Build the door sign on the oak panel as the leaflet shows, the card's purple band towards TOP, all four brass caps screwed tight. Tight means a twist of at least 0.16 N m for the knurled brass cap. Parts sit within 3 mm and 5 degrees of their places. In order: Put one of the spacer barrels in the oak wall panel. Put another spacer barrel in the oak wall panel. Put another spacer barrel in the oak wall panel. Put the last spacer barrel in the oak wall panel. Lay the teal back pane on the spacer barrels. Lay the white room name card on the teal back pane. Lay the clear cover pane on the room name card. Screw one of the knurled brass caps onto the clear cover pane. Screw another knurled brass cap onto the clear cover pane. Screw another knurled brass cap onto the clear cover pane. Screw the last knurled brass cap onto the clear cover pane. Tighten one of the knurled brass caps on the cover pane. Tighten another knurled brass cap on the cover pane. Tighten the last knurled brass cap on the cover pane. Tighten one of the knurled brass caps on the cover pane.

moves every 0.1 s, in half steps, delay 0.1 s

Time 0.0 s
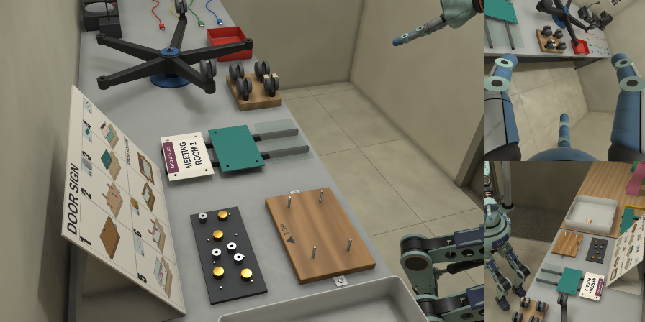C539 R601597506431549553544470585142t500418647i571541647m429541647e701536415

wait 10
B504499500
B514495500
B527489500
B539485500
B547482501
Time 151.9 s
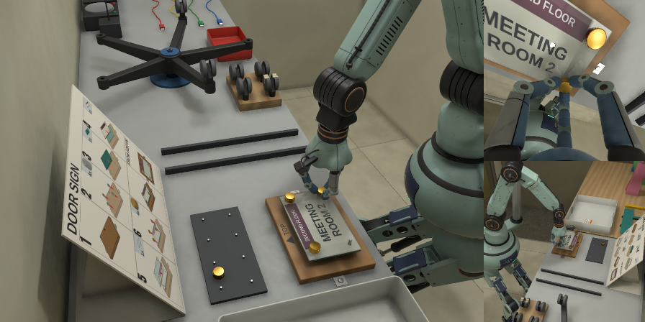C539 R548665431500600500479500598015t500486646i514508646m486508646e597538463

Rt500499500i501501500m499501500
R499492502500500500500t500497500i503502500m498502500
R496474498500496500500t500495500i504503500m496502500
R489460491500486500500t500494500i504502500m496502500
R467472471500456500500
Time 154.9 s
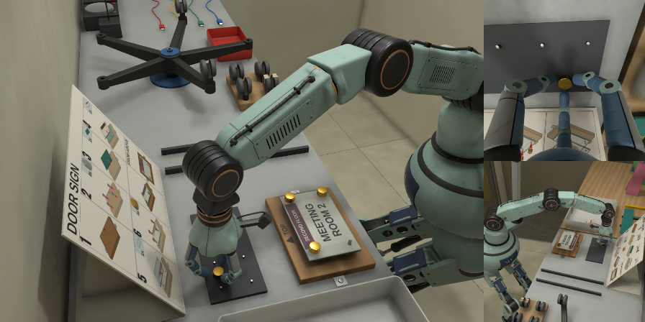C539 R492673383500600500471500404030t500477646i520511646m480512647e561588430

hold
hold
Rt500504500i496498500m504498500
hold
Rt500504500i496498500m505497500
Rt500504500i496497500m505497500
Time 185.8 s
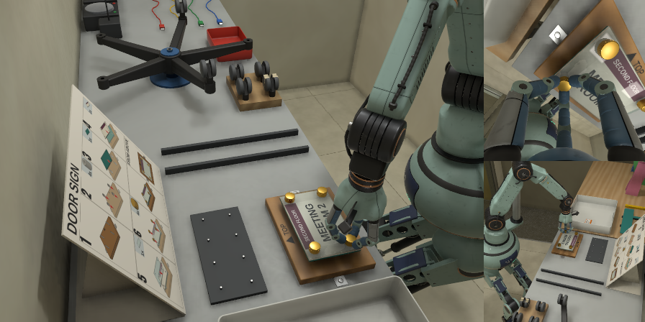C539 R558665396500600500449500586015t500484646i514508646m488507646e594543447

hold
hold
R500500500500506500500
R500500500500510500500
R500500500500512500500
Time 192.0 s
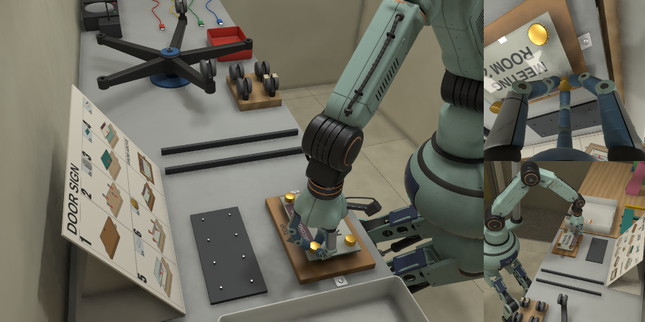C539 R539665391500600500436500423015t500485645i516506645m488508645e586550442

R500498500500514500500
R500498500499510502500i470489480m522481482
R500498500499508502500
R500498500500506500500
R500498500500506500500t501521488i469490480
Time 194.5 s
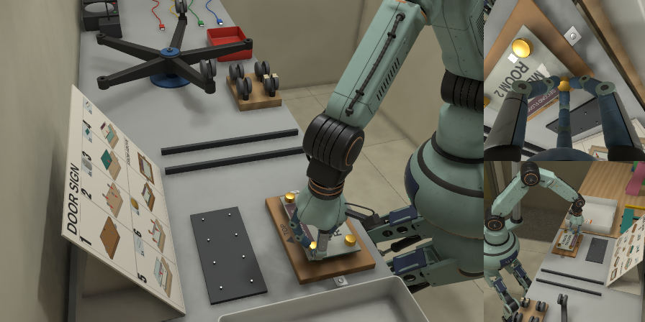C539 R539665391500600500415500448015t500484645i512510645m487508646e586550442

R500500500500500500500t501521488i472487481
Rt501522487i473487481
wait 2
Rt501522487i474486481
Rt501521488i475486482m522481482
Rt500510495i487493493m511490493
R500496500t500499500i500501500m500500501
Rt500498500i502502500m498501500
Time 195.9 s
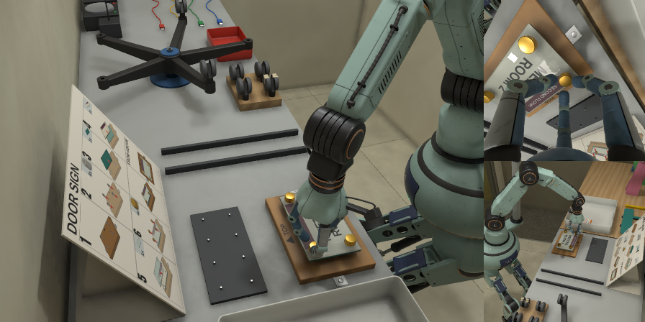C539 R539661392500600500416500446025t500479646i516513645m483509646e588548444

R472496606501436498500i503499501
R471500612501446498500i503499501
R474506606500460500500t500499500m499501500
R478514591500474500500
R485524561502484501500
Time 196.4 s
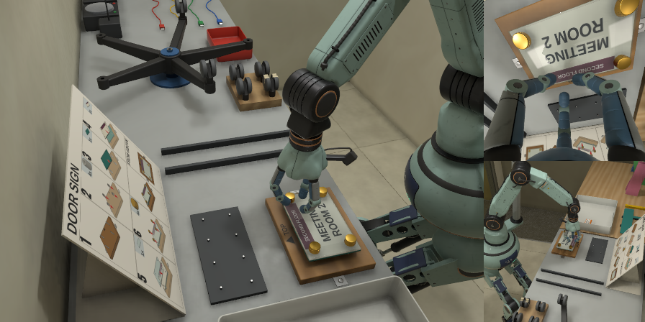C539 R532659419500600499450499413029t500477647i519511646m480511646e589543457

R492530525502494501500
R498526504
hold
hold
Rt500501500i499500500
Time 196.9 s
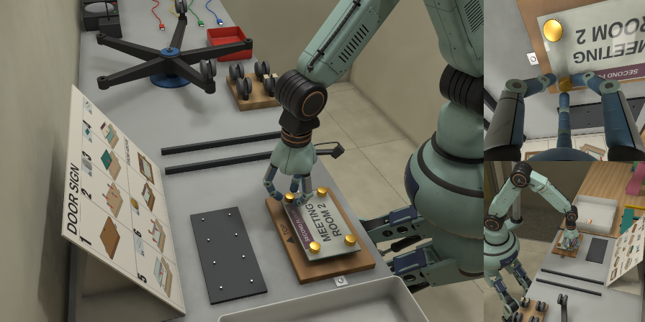C539 R530665427500600500456500410030t500477646i520511646m480512646e586544459

Rt500511500i491495500m510495500
R498500499
R498500499500502500500t500503499i496498499m503498499
R498502499500504500500t500508495i487493492m511493493
R498502499500504500500t500517490i477487484m521488485
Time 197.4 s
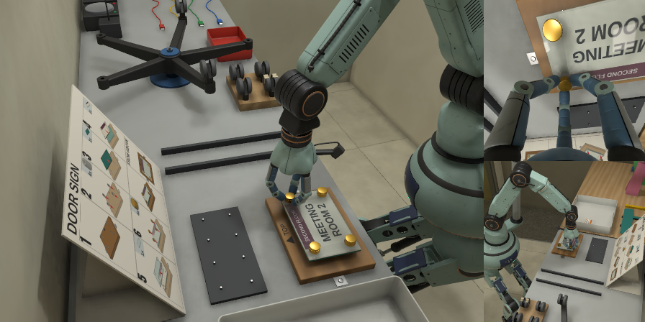C539 R530665426500600500456500410019t500483647i516509648m485509647e586544459

R498500499500504500500t500522487i472484479m526485481
R500498500500508500500
R500498500500514500500i472486480m524486482
R498498499500518500500t500518490i474488483m522487485
R498498499500520500500t500514493i479491488m516489490
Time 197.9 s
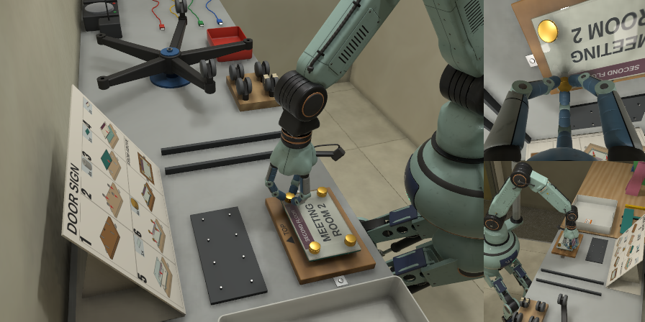C539 R530665426500600500449500414016t500485645i515507646m487508645e586545459

R500498500500522500500t500515492i477491487m517488489
R500498500500520500500t500517490i474490484m519486486
R500498500500518500500t500520488i471489481m522484483
R498498499500518500500t500521488i470488480m523483483
R498498499500520500500i470489480
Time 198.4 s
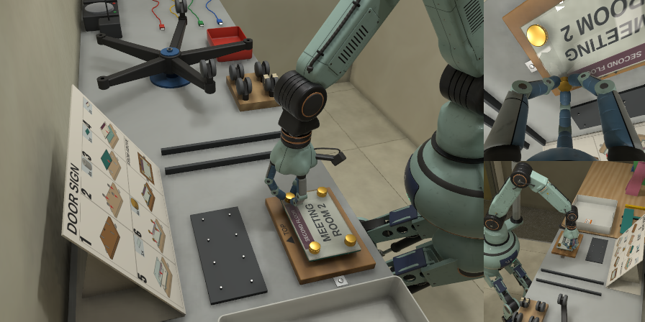C539 R530665426500600500435500424016t500485645i516506646m488509645e586545459

R498498499500518500500m522483483
R501498498500514500500
R501498498500510500500
R501498498500506500500
R501498498500506500500i469489479m521482483
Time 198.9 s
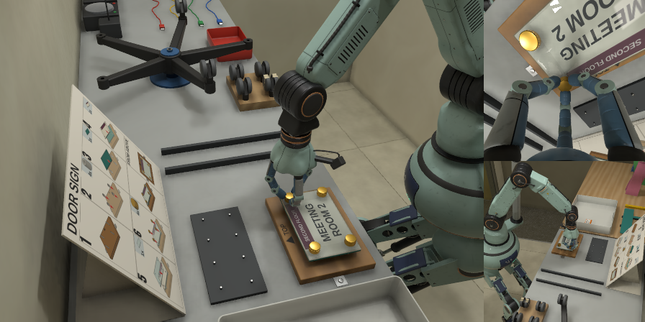C539 R530665426500600500425500434015t500485645i516506646m488509645e586545459

R499498497500506500500
R498498499500506500500
R500498500500508500500
R501498498499508502500
R501498498500506500500
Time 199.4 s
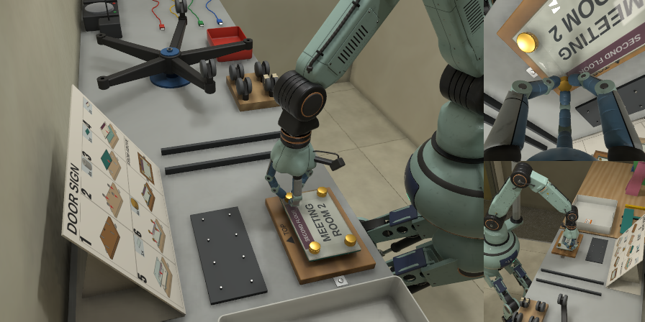C539 R530665426500600500421500438015t500485645i516506646m488508645e586545459

R501498498500506500500i469490479m520482483
R499500497500506500500
R498498499500508500500
R500498500500508500500
R501498498500506500500
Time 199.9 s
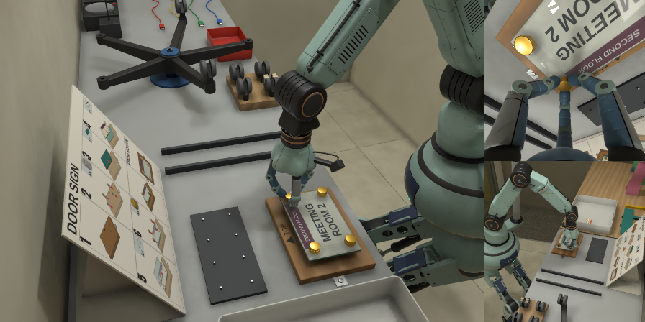C539 R530665426500600500418500443015t500485645i515506646m488508645e586545459

R499498497500506500500
R498498499500508500500t501521487i468491479m520481483
R500498500500508500500
R501498498500508500500
R498498499500506500500
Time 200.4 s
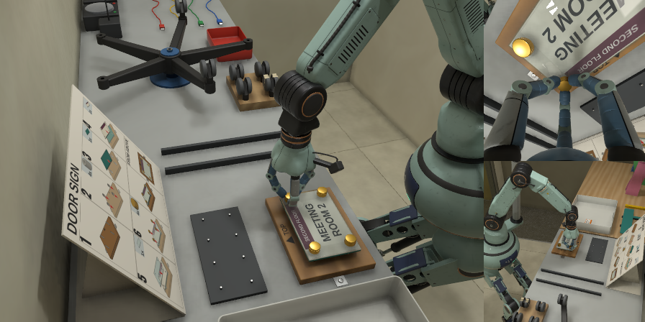C539 R530665426500600500415500448015t500485645i515507646m488508645e586545459

R500500500500500500500
hold
Rt501521488m519480484
hold
hold
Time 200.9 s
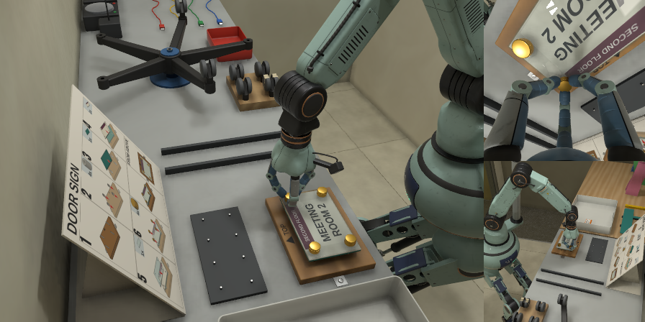C539 R530665426500600500414500448015t500485645i515507646m488508645e586545459

Rt501520488i470489479m520483484
R500498500t501510495i485495492m510491494
R500496500t500499500i500500501m500500501
R500494500t500498500i502501500m498501500
R500492500t500496500i503502500m496501500
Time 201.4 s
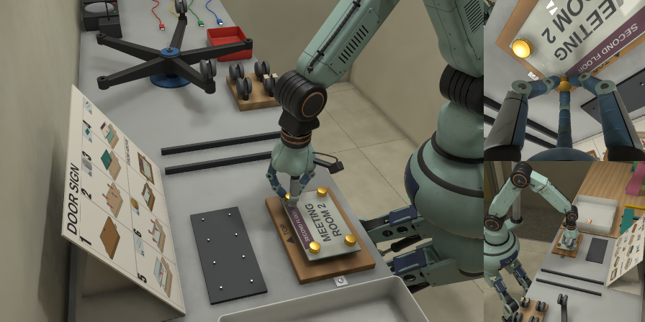C539 R530665426500600500414500448017t500484645i516507646m487509646e586545459

R504478502500498500500i502502499m497501499
R510464502500492500500
R524470506500466500500t500498500i501502500m498501500
R537486510500440500500t500498501i501502501m497501501
R544498510500426500500t500498501m497501501
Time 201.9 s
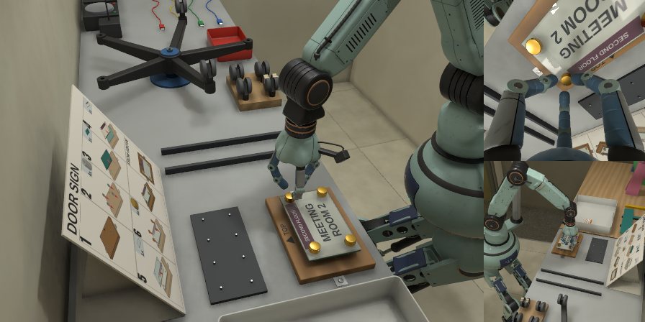C539 R533659427500600500421500439025t500479645i519510646m483510645e591541461

R545500511500424500500t500498501
R545500513501424498500i501501500
R543500512501424498500m499501501
R534510508498438499500
R526520505498454499500
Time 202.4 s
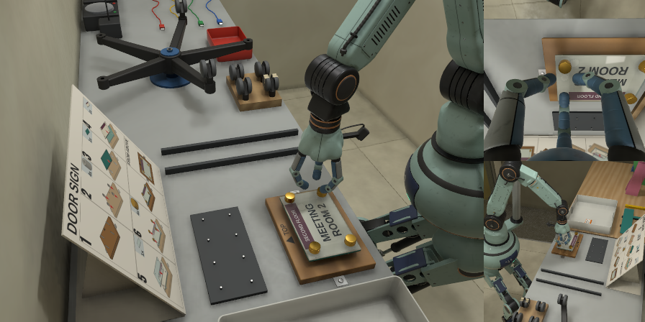C539 R545659430500600500480500402030t500477647i520512647m480511646e598537464

R514528504501474498500
R506530502
R500518500
R500506500500500500500
hold
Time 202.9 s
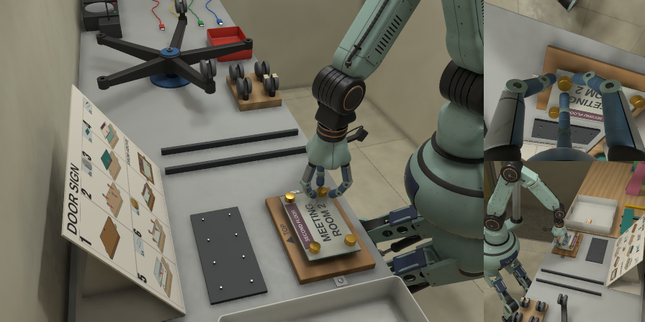C539 R548665431500600500502500400031t500477647i520512647m480512647e597538464

hold
Rt500506500i495497500m506497500
R500500500500502500500t500504499i497498499m503498499
Rt500510496i487493494m513492494
R500500500500502500500t500505500i496498500m505497500
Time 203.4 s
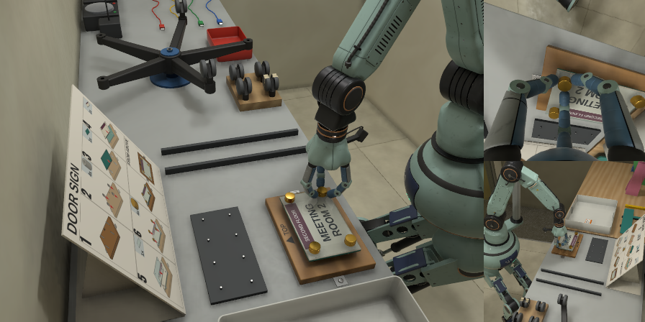C539 R548665431500600500502500400023t500481646i517510646m483510646e597538463

R500500500500504500500t500498501i502501501m499500501
R500500500500506500500t500506497i491495495m508495495
R500502500500508500500t500516491i479488486m520489486
R500502500500512500500t500516491m520489487
R500500500500518500500t500514493i482489489m517490489
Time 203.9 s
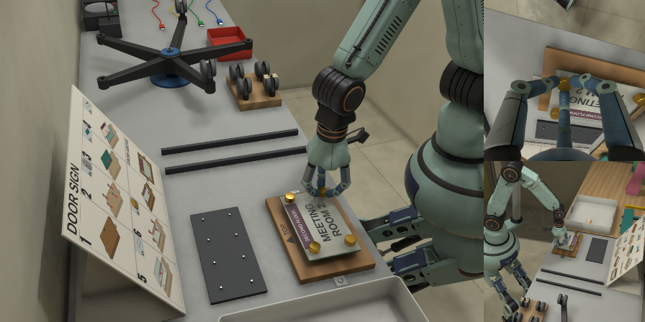C539 R548665431500600500496500400016t500484645i514508645m487508645e596538463

R500498500500522500500
R500498500500522500500
R500500500500520500500i481491489m516488490
R500500500500518500500t500515492i479491488m516487489
R500498500500518500500t500517491i476490486m518485487
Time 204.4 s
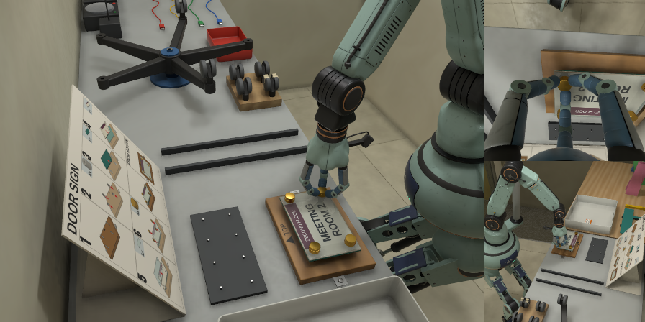C539 R548665431500600500478500403016t500484645i516507645m488509644e596538463

R502500501500518500500t500519489i473489483m521484484
R502500501500518500500t500520488i472489481m522483483
R503498499500518500500m521483483
R501498498500518500500i471490482m521482483
R501500498500514500500
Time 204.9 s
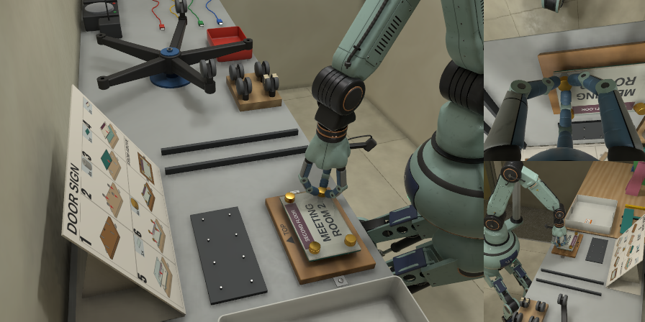C539 R548665431500600500462500408015t500484644i516505644m489510644e596538463

R501500498500508500500
R501500498500506500500i471492482m520480483
R501500498499508502500
R501500498499508502500i470493482m519479483
R501500498500506500500
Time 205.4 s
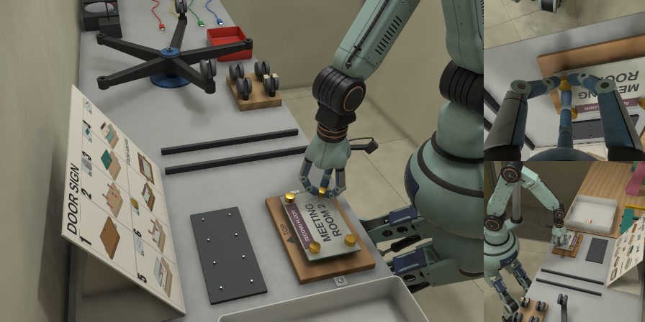C539 R548665431500600500455500411015t500485644i516505644m489510644e597538463

R500500500500506500500t501519489i470494482m519478482
R500500500500508500500
R500500500500508500500t501519489i469495482m519477482
R500500500500506500500
R500500500500498500500
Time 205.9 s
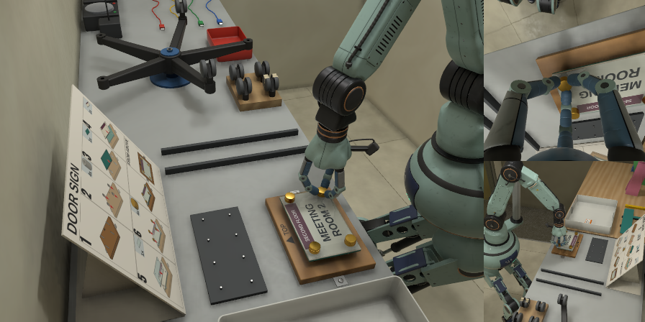C539 R548665431500600500450500414015t500485644i516505644m489510644e597538463

Rt501519489i469497482m518476482
hold
hold
Rt501519489i468497481m518475481
Rt501511494i484494491m511485491
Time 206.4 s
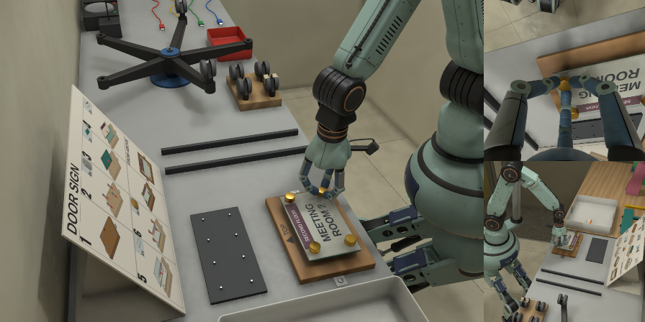C539 R548665431500600500451500413015t500484645i511512644m489509644e597538463

R504500502t500502499i507495503m502502500
R501496494t500496501i524500511m496516506
Rt500495501i521502509m495516506
R499490491m496515504
R504474491500498500500
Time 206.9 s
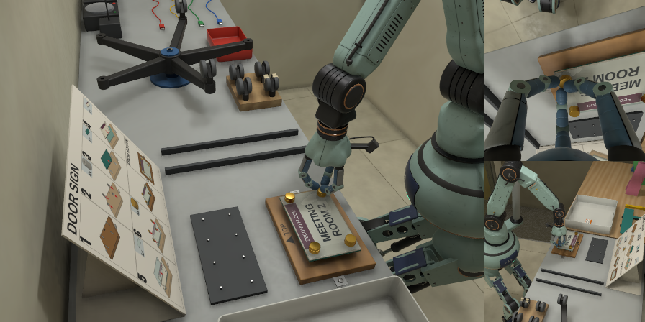C539 R548664431500600500451500413011t500483644i508504640m487506644e597538464

R507468473500490500500i510503504m499504500
R516480437500478500500t500498501i505502502m497503501
R519492415498468499500t500496502i503503502m496502502
R520500419498464499500i501503501m496501502
R516500433498462499500t500497501m497500501
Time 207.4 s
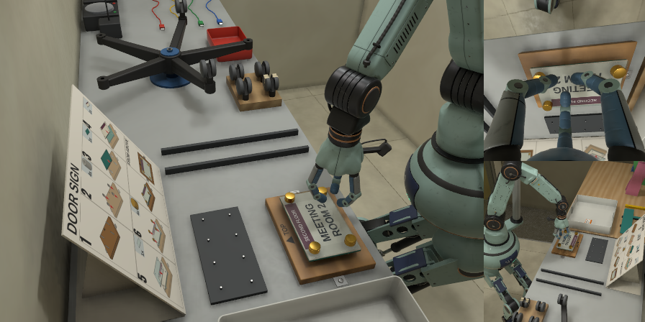C539 R552659417500600500467500405027t500479646i520509646m483512646e599537461

R513500449498462499500i500502500
R510500456498464499500m498500500
R510500461500464500500
R510500463500464500500
R510500463498464499500
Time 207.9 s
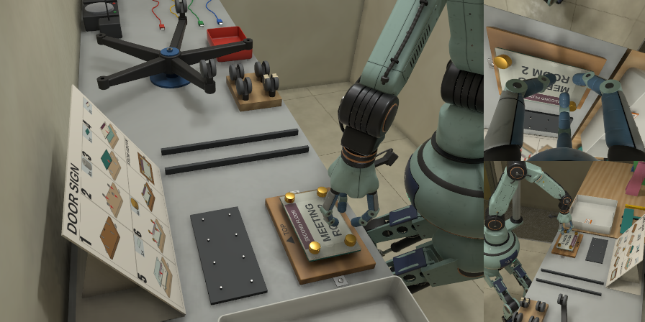C539 R555659404500600500502500400030t500477646i520512646m480512646e598539454

R509504465498466499500
R506514470500472500500
R504522480500482500500
R502530490
R501526498
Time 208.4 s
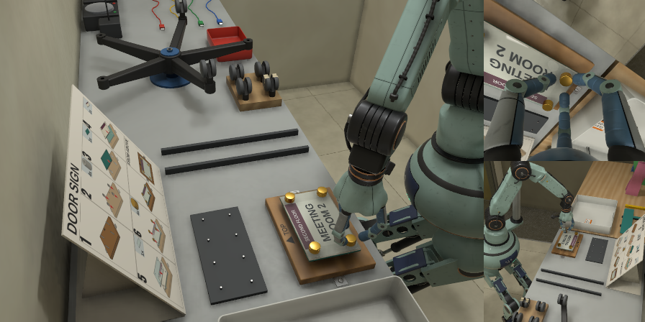C539 R557662396500600500527500404031t500477646i520512646m480512646e596541449

hold
hold
R500500500
R500502500500498500500
hold
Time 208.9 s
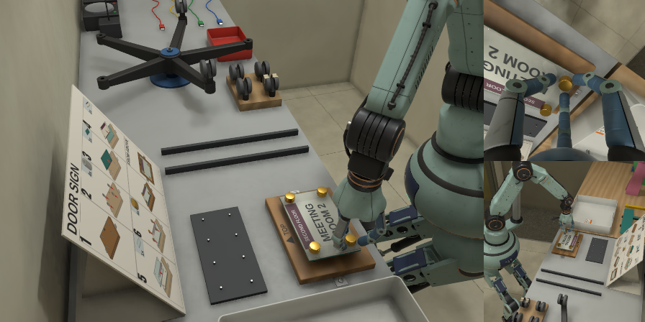C539 R557665396500600500527500404031t500477646i520512646m480512646e594543447

hold
Rt500510500i492495500m509495500
R502498501500502500500t500511500i491494500m510494500
Rt500502499i497498499m503498499
R500500500499502502500t500507495i488493492m509494493
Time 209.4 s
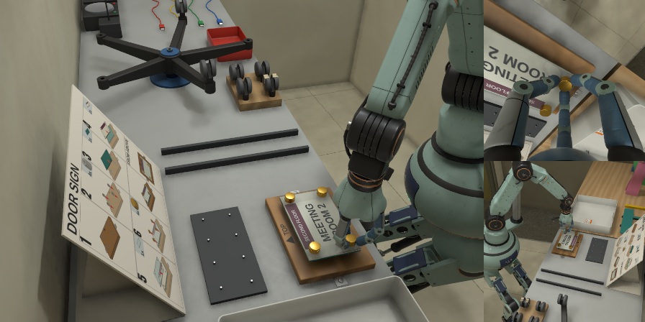C539 R557665396500600500527500404019t500484647i516510648m485509647e594543447

R500502500500504500500t500514491i480488486m518490487
R500500500500506500500
R499498502500510500500m516492490
R500498500500512500500
R500498500500516500500
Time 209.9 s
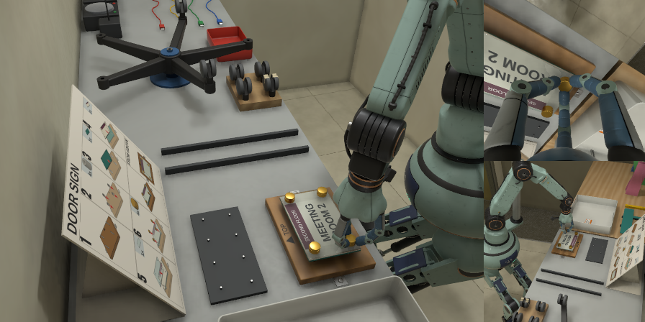C539 R557665396500600500521500402016t500485645i515509645m487508644e594543447

R500498500500522500500
R500498500500522500500m515491491
R500498500500518500500t500514493i479490487m516489490
R500498500500518500500t500516492i476489485m518487488
R500498500500518500500t500518489i473488482m520485485
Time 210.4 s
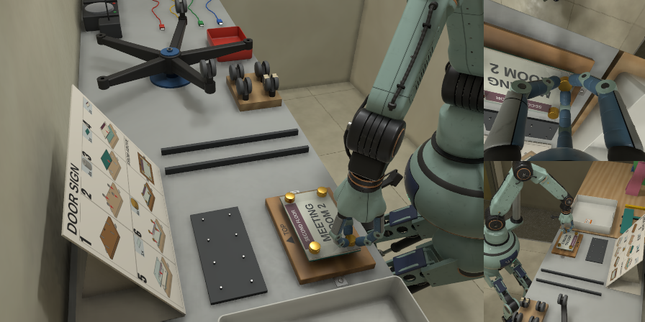C539 R557665396500600500503500400016t500484645i516507645m488509644e594543447

R500498500500518500500t500519489i471488481m521484484
R502498501500518500500i471489481
R502498501499520502500m520483484
R500498500499518502500
R500498500500514500500i469491480m518481484
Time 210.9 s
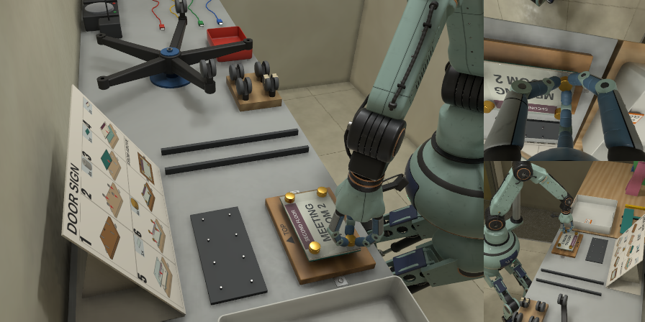C539 R557665396500600500486500401016t500485644i517505645m489510644e594543447

R500498500500510500500
R500498500500506500500i469493480m518480484
R501498498500506500500
R500498500498508499500t501518489i468494480m517479484
R500498500498508499500
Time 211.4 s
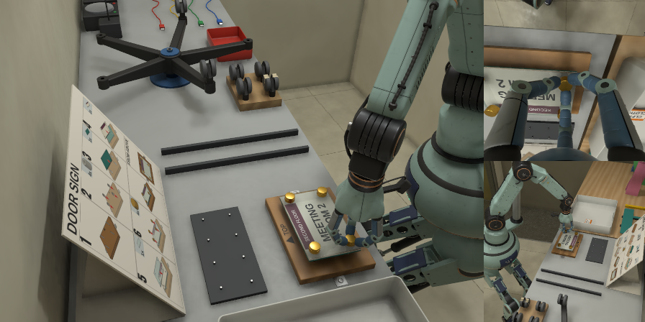C539 R557665396500600500479500402016t500485644i517505645m488509644e594543447

R500498500500506500500
R500498500500506500500
R500498500500508500500
R500498500500508500500t501518490i468494480m519482485
R501498498500506500500
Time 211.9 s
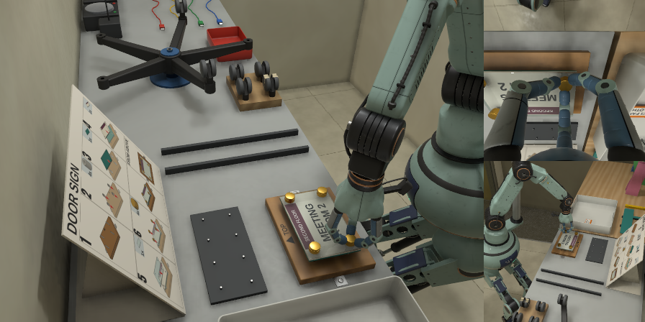C539 R557665396500600500473500404015t500485644i516506645m487508644e594543447

R500498500500506500500
R500498500500508500500
R498500499500508500500
R498500499500508500500t501518489i468495480m520480483
R498498499500508500500
